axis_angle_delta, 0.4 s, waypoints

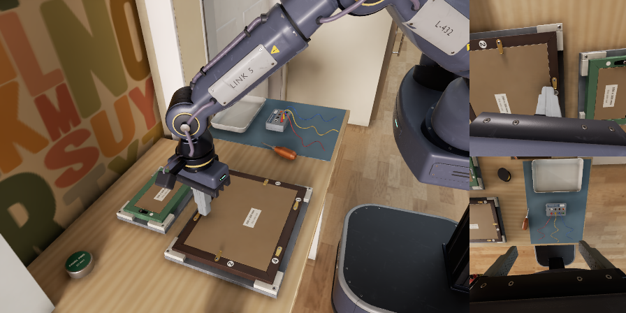R 444 46 307, 0 0 -100, 0 -100 0, 110. L 542 428 43, 0 0 -100, 97 -24 0, 0. Camera 300 843 532, 30 -74 -61, -94 -34 -5

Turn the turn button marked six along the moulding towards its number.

right position: 0.0 0.0 0.0; rotation: 0.64 -0.77 -0.02 0.1
left position: -2.4 -0.3 5.4; rotation: 0.01 -0.01 -1.00 18.5; gripper: 4.0
